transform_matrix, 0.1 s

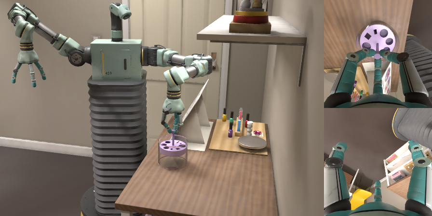R 355 -382 328, 0 0 -100, 0 100 0, 142, tips 0 -82 147, 71 41 147, -71 41 147. L 570 300 161, 1 0 -100, 16 -99 0, 11, tips 0 12 146, 13 -8 146, -12 -7 146. Base. Camera 1986 242 730, -95 1 -31, 0 100 1
right matrix: -1.000 0.000 -0.002 0.355 0.000 1.000 0.002 -0.382 0.002 0.002 -1.000 0.328; gripper: 0.142; thumb: 0.000 -0.082 0.147; index: 0.071 0.041 0.147; middle: -0.071 0.041 0.147
left matrix: 0.987 0.159 0.009 0.570 0.159 -0.987 0.000 0.300 0.009 0.002 -1.000 0.161; gripper: 0.011; thumb: 0.000 0.012 0.146; index: 0.013 -0.008 0.146; middle: -0.012 -0.007 0.146
base: 0.000 0.000 0.000

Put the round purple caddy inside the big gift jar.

right matrix: -1.000 0.000 0.000 0.354 0.000 1.000 0.002 -0.382 0.000 0.002 -1.000 0.328
left matrix: 0.987 0.158 0.012 0.570 0.158 -0.987 0.000 0.300 0.012 0.002 -1.000 0.125; gripper: 0.000; thumb: 0.000 -0.003 0.137; index: -0.008 0.003 0.133; middle: 0.009 0.002 0.133
